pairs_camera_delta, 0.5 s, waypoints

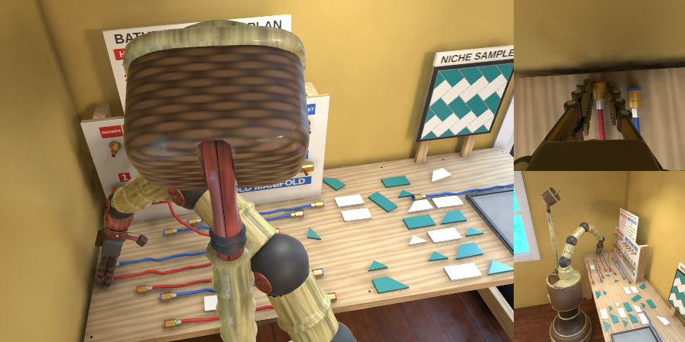R -465 322 1272, -33 83 45, -16 -52 84, 22. Base. Camera 1057, -3 -78 -62

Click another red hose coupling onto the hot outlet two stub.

position x=+41 y=-76 z=+2 rotation rx=-3.3 ry=+21.2 rz=+17.9 grip=-22 | base forward=+0 left=+0 turn_left=+0.0
